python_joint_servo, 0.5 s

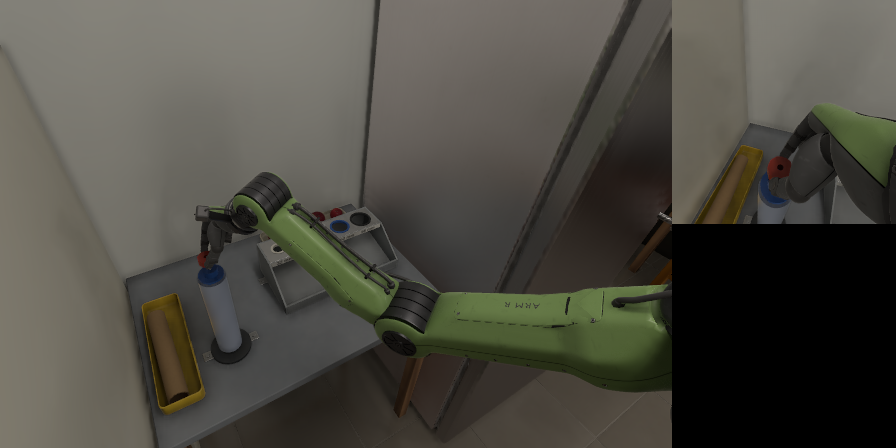R joints 51 9 73 -81 46, 741 -240 310, 29 31 -91, 74 -67 0, 15, tips 15 25 124, 15 66 125, 7 44 63, -10 42 56. Torso joints 735. Base. Camera 332 137 813, 28 -71 -64, -92 -38 2
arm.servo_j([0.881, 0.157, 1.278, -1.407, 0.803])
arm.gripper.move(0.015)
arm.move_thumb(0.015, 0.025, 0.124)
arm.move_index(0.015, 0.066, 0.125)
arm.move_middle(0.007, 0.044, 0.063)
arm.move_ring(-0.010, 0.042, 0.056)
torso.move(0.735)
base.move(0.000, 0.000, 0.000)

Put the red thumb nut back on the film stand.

arm.servo_j([0.869, 0.159, 1.268, -1.385, 0.805])
arm.gripper.move(0.000)
arm.move_thumb(0.016, 0.036, 0.121)
arm.move_index(0.017, 0.054, 0.122)
